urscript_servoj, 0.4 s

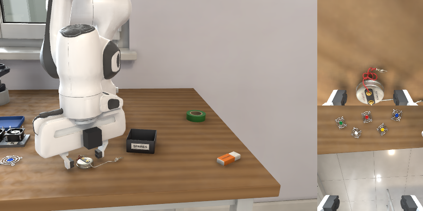R joints 39 24 5 90 -2 66 45, 550 104 301, 0 0 -100, 0 100 0, 80. L joints -16 20 6 156 -26 5 52, 437 388 20, 0 0 -100, -60 80 0, 60. Camera 1052 503 356, -94 7 -33, 7 100 3
servoj([0.6887, 0.4154, 0.0832, 1.5779, -0.0368, 1.1497, 0.7797]) # right
rq_move(0) # right
servoj([-0.2822, 0.3472, 0.1047, 2.7182, -0.4488, 0.0866, 0.9052]) # left
rq_move(63) # left

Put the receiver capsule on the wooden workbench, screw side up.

servoj([-0.4172, 0.2185, 0.2651, 2.7575, -0.3322, 0.1821, 0.8105]) # left
